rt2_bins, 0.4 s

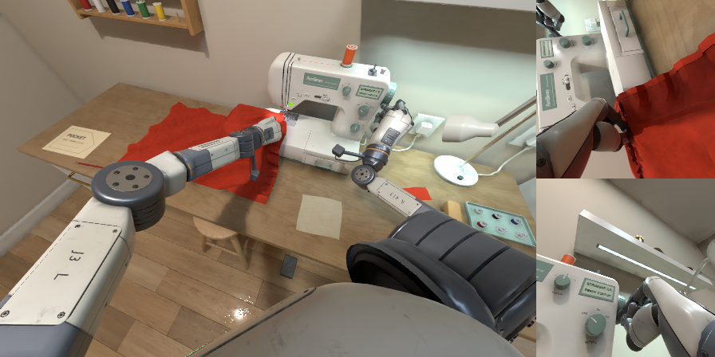R 389 -537 972, 75 -66 -6, -17 -28 94, 0, tips 21 43 81, 18 42 122, 6 44 74, -10 40 66, -22 39 60. L 575 -236 837, 83 -11 -55, 13 99 1, 0, tips 13 -42 125, 16 -55 126, 6 -45 63, -10 -43 56, -22 -42 51. Camera 104 -30 1291, 51 -24 -82, -42 -91 0

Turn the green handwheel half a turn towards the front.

0 130 126 122 128 128 128 255 128 128 128 127 131 130 128 128 128 128 128 128 128 128 128 128 128 128 128 128 128 255 128 128 128 128 128 128 128 128 128 128 128 128 128 128 128
